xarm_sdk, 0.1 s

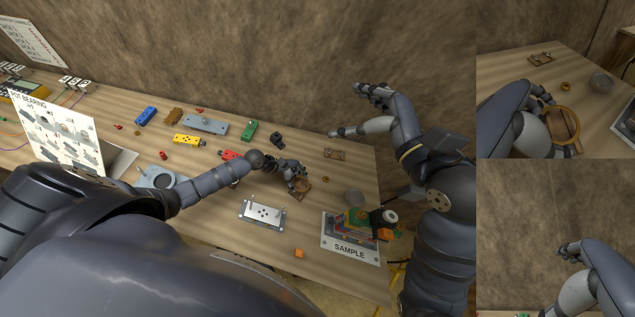R 479 -52 412, 36 77 -53, 89 -11 43, 96, tips 15 -12 123, 21 106 124, 4 106 125, -13 107 122, -28 104 102. L 477 -56 53, -21 -70 -68, -96 29 0, 43, tips 15 -7 124, 15 -86 125, 6 -43 68, -10 -40 59, -21 -40 54. Base. Camera 113 30 678, 48 24 -84, 44 -90 0
right.set_servo_cartesian([478.8, -52.1, 412.3, 140.9, -46.6, 113.2])
right.set_gripper_position(850)
right.move_thumb(14.9, -12.0, 123.1)
right.move_index(21.1, 105.6, 124.2)
right.move_middle(3.9, 106.3, 125.3)
right.move_ring(-12.6, 106.7, 121.6)
right.move_little(-28.2, 104.4, 102.2)
left.set_servo_cartesian([477.1, -55.8, 52.7, 180.0, -47.0, -107.0])
left.set_gripper_position(380)
left.move_thumb(15.2, -7.0, 124.5)
left.move_index(14.9, -86.4, 125.3)
left.move_middle(6.3, -43.5, 67.5)
left.move_ring(-9.6, -40.2, 59.5)
left.move_little(-21.2, -39.6, 53.9)
base.move(0.0, 0.0, 0.0)

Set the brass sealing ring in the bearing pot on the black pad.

right.set_servo_cartesian([478.1, -51.3, 412.5, 140.9, -46.5, 113.2])
left.set_servo_cartesian([472.0, -3.8, 64.6, 180.0, -47.0, -99.5])
left.set_gripper_position(248)
left.move_thumb(15.3, -16.4, 124.4)
left.move_index(15.4, -77.6, 125.3)
left.move_middle(6.3, -43.4, 65.3)
left.move_ring(-9.6, -41.2, 57.3)
left.move_little(-21.1, -40.4, 52.5)
